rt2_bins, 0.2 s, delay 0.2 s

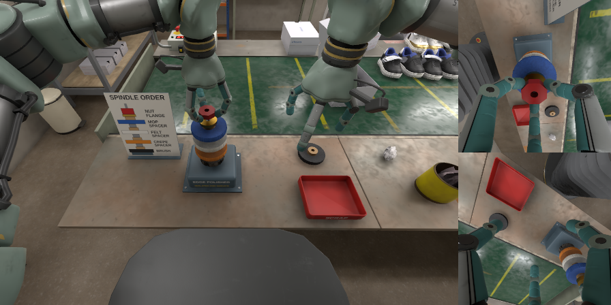R 432 -183 1081, 0 0 -100, -1 100 0, 114, tips 0 -65 146, 56 33 146, -56 33 146. L 510 55 1059, 0 0 -100, 92 40 0, 36, tips 0 26 145, 23 -13 146, -22 -13 145. Base. Head 0 50. Camera 105 -2 1384, 64 0 -77, 0 -100 0

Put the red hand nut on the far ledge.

0 128 128 128 128 128 128 50 128 128 128 128 128 128 128 128 128 128 128 128 128 128 212 216 128 128 128 128 128 128 128 128 128 128 128 128 128 128
